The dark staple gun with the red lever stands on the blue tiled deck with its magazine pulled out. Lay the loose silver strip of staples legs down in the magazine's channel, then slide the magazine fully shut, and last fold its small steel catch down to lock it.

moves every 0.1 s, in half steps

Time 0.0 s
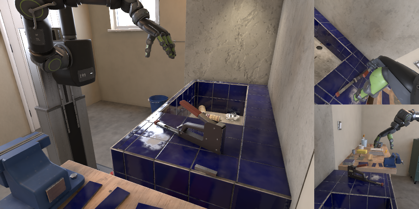C521 R501521431500600500591500458084t516498613i525600610m507602614r489602610l471598591e401476421

R500498503
Ri499500500m500499500
Ri497500500m499483499r499492502l500498501
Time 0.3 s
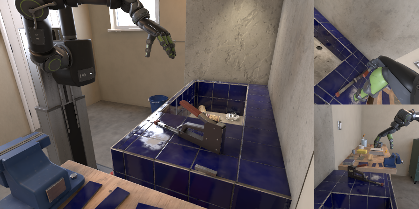C521 R502521431500600500591500458084t516498613i524600610m507601614r489601610l471597591e401476421

Ri495500500m499459487r498467499l501481506
Ri494500499m500453466r499447479l502457498
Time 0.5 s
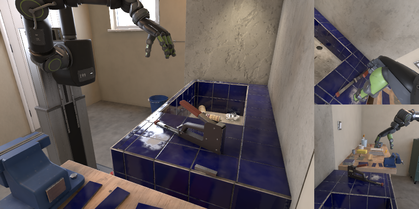C521 R502521431500600500591500458071t516498613i521600610m506571608r487578612l471585596e402476421

Ri495500499m500470463r500457457l503451476
Rm501489472r501480457l503469463
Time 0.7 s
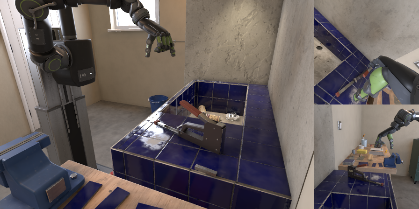C521 R502521431500600500591500458061t516498613i518600609m506551580r487545580l474547580e402476421

Rm501497489l501491472
Rm500499495l500500489
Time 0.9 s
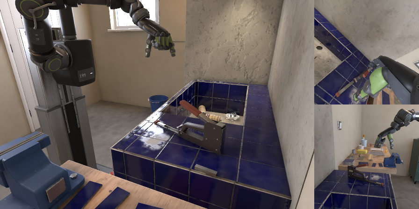C521 R502521431500600500591500458061t516498613i517600609m506550573r488546566l474544561e402476421

Rm500500497r500500497l500500496
hold
R498502499497498500500m500500499r500500499l500500498
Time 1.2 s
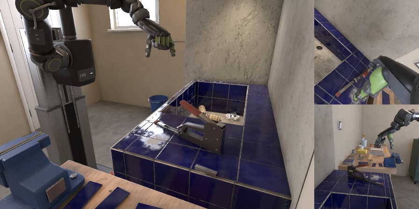C521 R502521431500600500591500458061t516498613i517600609m506550571r488546564l474544559e402476421

R502506491
R504512478492494501500
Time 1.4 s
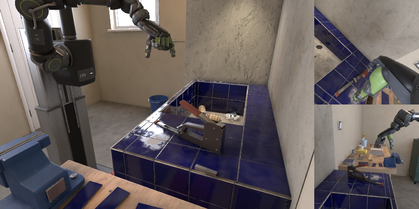C521 R502522430500600499591500458061t516498613i517600609m506550571r488546564l474544559e402477421

R506520462486490502500
R508532446485488504500
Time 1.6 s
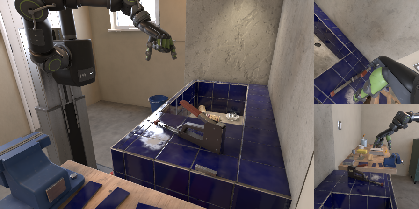C521 R502524425499600494592498462061t516498613i517600609m506550571r488546564l474544558e402477420

R510542430485488504500
R509550419482488504500
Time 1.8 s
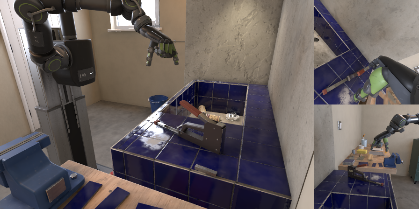C521 R504529417498599488594498466061t516498613i517600609m506550571r488546564l474544558e403480417

R507556415482488504500
R507558415483488502500e506532469
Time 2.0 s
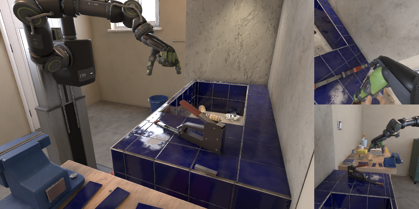C521 R505535407497598481596497471061t516498613i517600609m506550571r488546564l474544558e404482415

R507558415483488502500e508536469
R507560415483488502500
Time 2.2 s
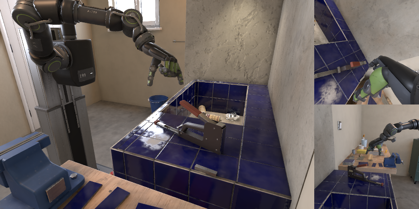C521 R505542398497597475597497476061t516498613i517600609m506550571r488546564l474544558e404486411

R508560416483488502500
R511560418483488502500
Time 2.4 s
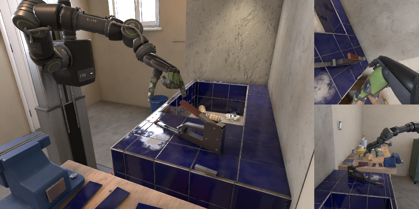C521 R507549388497595469598497481061t516498613i517600609m506550571r488546564l474544558e406490409

R516562419483488502500
R520562420483488502500
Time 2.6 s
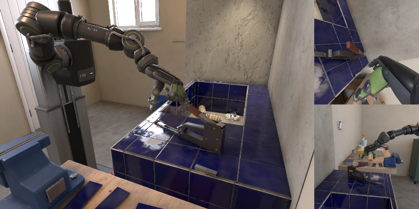C521 R508556378498593463599497486061t516498613i517600609m506550571r488546564l474544558e409494407

R525564421480488503500
R527560428482488501500
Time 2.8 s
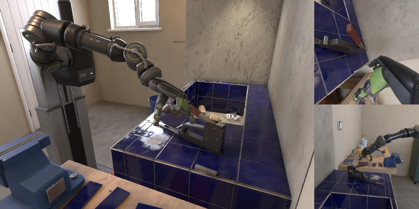C521 R511563369498590457600498490061t516498613i517600609m506550571r488546564l474544558e414501406

R530554440483488502500
R527548455483488502500
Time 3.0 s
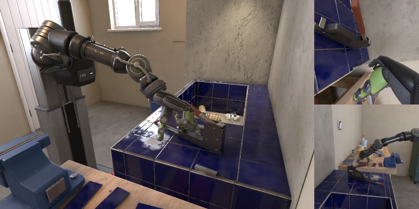C521 R514569361499587452600499495061t516498613i517600609m506550571r488546564l474544558e418508407

R522542471483488502500
R515530486487490500500
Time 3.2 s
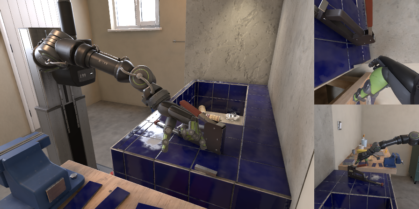C521 R516574357500584446600500500061t516498613i517600609m506550571r488546564l474544558e422513407

R508520496490492500500
R503510500
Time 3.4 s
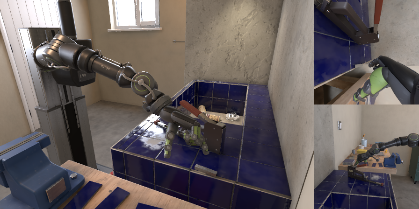C521 R518577356502582443600500503061t516498613i517600609m506550571r488546564l474544558e423516408

hold
hold
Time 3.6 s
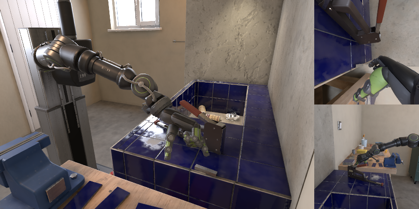C521 R518578356502582443600500503061t516498613i517600609m506550571r488546564l474544558e423516408

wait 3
R499496504
R498494506
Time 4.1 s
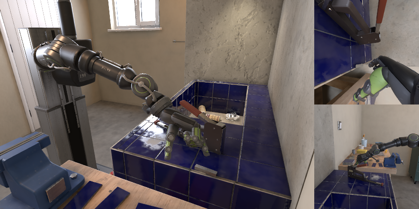C521 R518578356502582443600500503061t516498613i517600609m506550571r488546564l474544558e423516408

hold
hold
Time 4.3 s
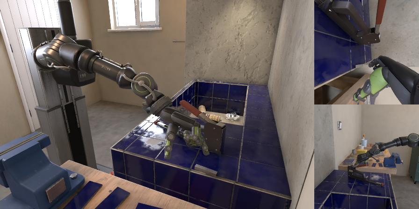C521 R518577357502582443600500503061t516498613i517600609m506550571r488546564l474544558e423516408

hold
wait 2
R490518503499502504500
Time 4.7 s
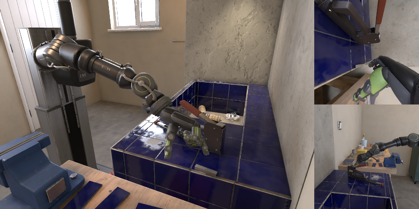C521 R518578357502582443600500503061t516498613i517600609m506550571r488546564l474544558e423516408

R485538504500506507500
R489544504
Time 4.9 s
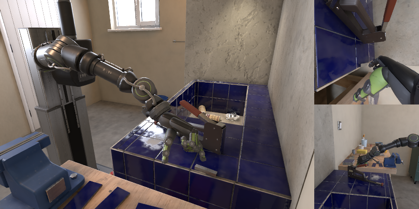C521 R516583357498582443600503501061t516498613i517600609m506550571r488546564l474544558e424517409

R495536504
R498524503499500502500
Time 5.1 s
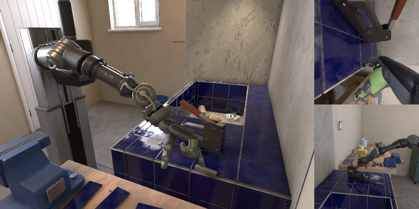C521 R515587357498582443600503500061t516498613i517600609m506550571r488546564l474544558e425518409

R498512503
R494504508e495502494
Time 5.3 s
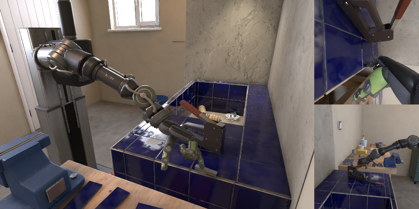C521 R515588357497582442600504501061t516498613i516601608m506550571r488546564l474544558e425519409

R489502514e489488492
R483500522
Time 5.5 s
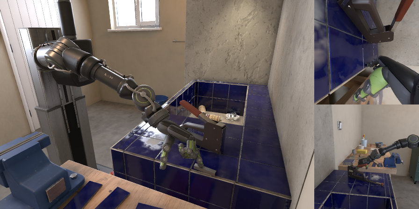C521 R514588359498582442600503500062t516498613i516601608m506550571r488546564l474544558e424518408

R476500532
R467500540i502498501
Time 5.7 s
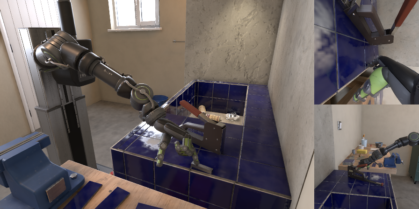C521 R511588362498582442600503501062t516498613i516601608m506550571r488546564l474544558e423513408

R461500545
R458500549i503497501
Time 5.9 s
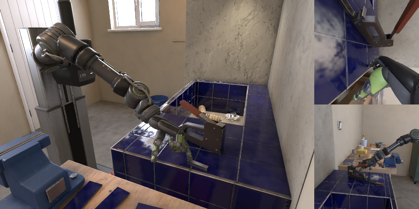C521 R507588367498581442600503501061t516498613i516601608m506550571r488546564l474544558e421507409

R458500549
R461502548i502498501
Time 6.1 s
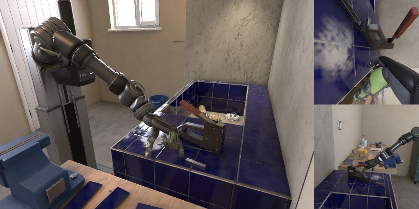C521 R503588372498582442600504501060t516498613i518599609m506550571r488546564l474544558e418503408

R464498548i499501500e466484485
R467496543e470488487
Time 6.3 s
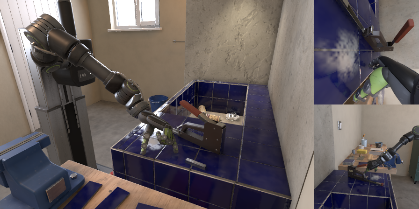C521 R499588377497582442600504501061t516498613i518600609m506550571r488546564l474544558e414501406

R474498535
R481498526
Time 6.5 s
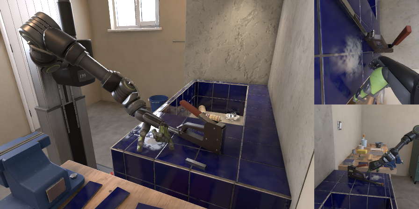C521 R496588380497582442600504501061t516498613i517600609m506550571r488546564l474544558e411500405

R488496516
R493490510
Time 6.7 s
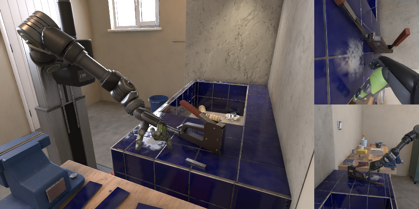C521 R495588381497582442600504501061t516498613i517600609m506550571r488546564l474544558e410499405

R496480505
R500470503
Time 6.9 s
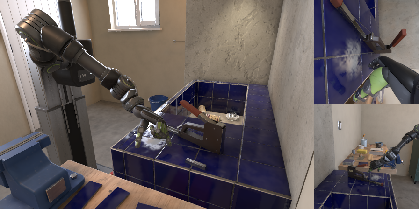C521 R495585382497582442600504501061t516498613i517600609m506550571r488546564l474544558e409498405

R500468503
R499476502
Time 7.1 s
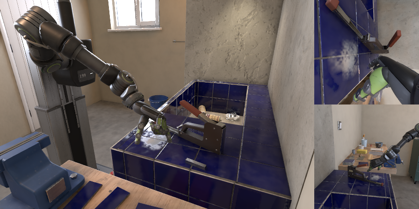C521 R495582382497582442600504501061t516498613i517600609m506550571r488546564l474544558e409496406

R499490502
hold
hold
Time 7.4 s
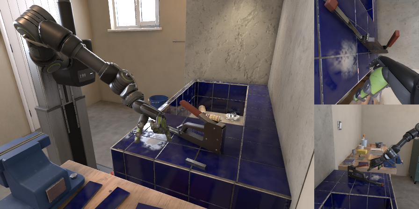C521 R495582382497582442600504501061t516498613i517600609m506550571r488546564l474544558e408495406

hold
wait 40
R509498492
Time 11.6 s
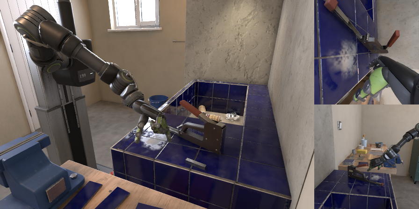C521 R495582382497582442600504501061t516498613i517600609m506550571r488546564l474544558e408495406

R521496478
R538498463
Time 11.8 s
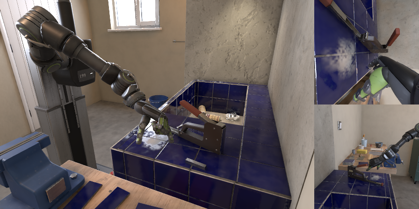C521 R497581379497582442600504500061t516498613i517600609m506550571r488546564l474544558e410496407

R550496450
R558496443
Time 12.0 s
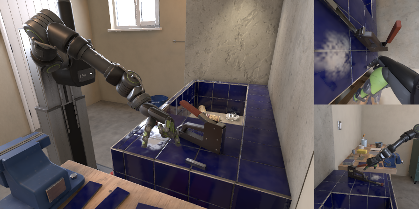C521 R502581374497582443600504500061t516498613i517600609m506550571r488546564l474544558e415499409

R559498442
R553502450
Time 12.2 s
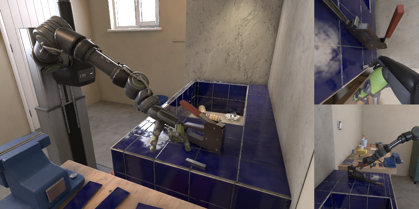C521 R509581367497582443600504500061t516498613i517600609m506550571r488546564l474544558e420504410

R540506460
R528512473
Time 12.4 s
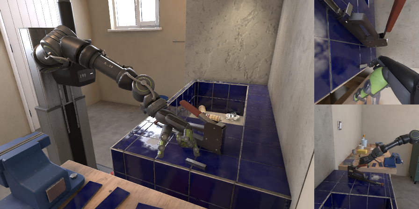C521 R514582362497582443600504500061t516498613i517600609m506550571r488546564l474544558e423511410

R515516486
R506516495
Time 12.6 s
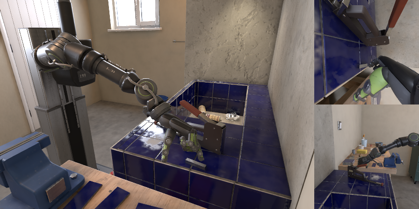C521 R516585360497582443600504500061t516498613i517600609m506550571r488546564l474544558e425515410

R501516498
R499514502
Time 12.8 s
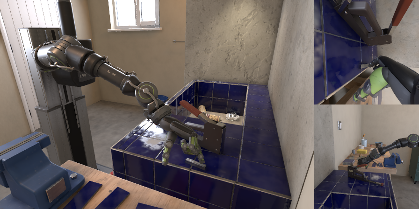C521 R516586360497582443600504500061t516498613i517600609m506550571r488546564l474544558e426517410

R498510503
hold
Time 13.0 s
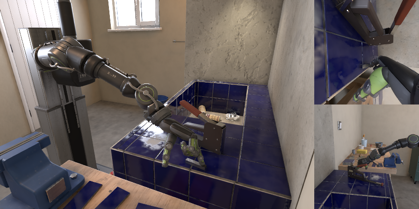C521 R516587360497582442600504500061t516498613i517600609m506550571r488546564l474544558e426517410

R499504502
hold
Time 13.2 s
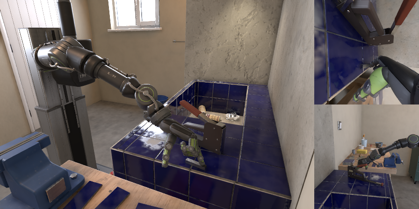C521 R516588360498582442600503500061t516498613i516600608m506550571r488546564l474544558e426518410

hold
hold
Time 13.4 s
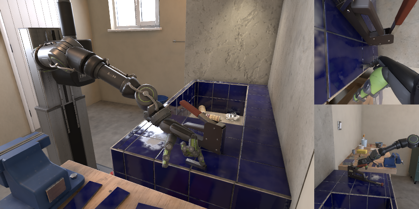C521 R516588360498582442600503501061t516498613i516601608m506550571r488546564l474544558e426518410

Ri502499501
hold
Ri503499500
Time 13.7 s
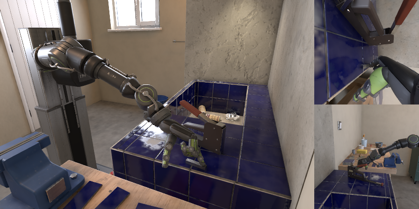C521 R516588360498582442600503501061t516498613i516601609m506550571r488546564l474544558e426518410

R498502503i503499500
R495502506i503499500
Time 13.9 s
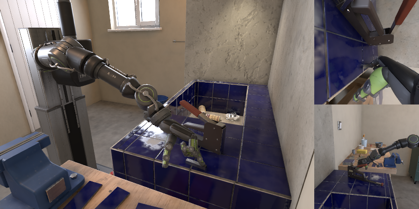C521 R516588360498582442600503500061t516498613i517599609m506550571r488546564l474544558e426518410

R491504508
R485504514
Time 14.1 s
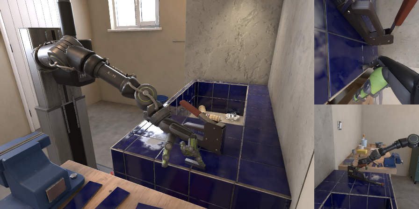C521 R516588360498582442600503501060t516498613i517598609m506550571r488546564l474544558e426516410

R480506520
R475506524e488470496
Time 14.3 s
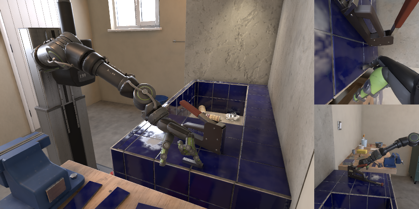C521 R514588362498582442600503501060t516498613i517598609m506550571r488546564l474544558e425513411

R471504526i502502499
R468504526
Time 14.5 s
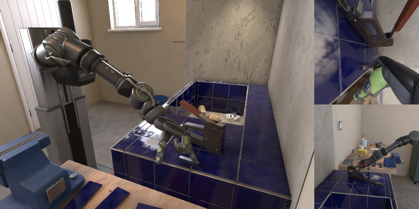C521 R511588364498582442600503501060t516498613i517599609m506550571r488546564l474544558e423509410

R466506529i503502499
R466504532
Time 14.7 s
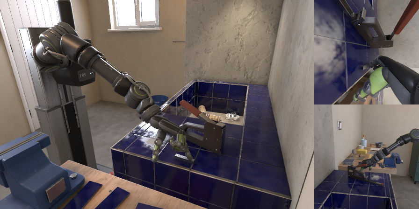C521 R508588367498582442600503501061t516498613i517599609m506550571r488546564l474544558e422506410

R464504531
R467506528i503502500
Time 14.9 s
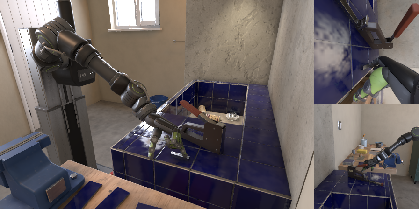C521 R505588370498581442600503501061t516498613i517600609m506550571r488546564l474544558e419503410

R470506527
R474506525
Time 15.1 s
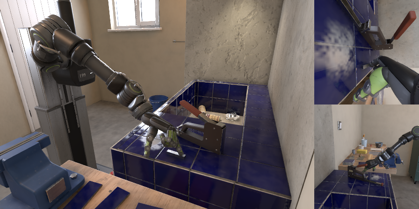C521 R502588373498582442600503500062t516498613i517602608m506550571r488546564l474544558e417501408

R478504523
R482504517i502497501
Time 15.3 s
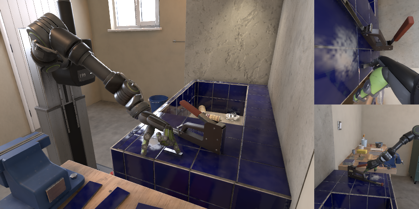C521 R500588375498582442600503500063t516498613i517603608m506550571r488546564l474544558e415500408

R487504510
Ri502496502
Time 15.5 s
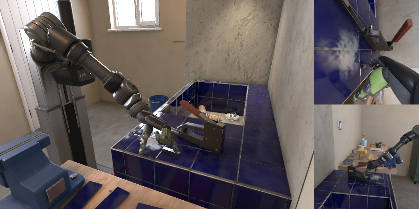C521 R498588376498582442600503501062t516498613i517603608m506550571r488546564l474544558e414500407

hold
Ri503495502
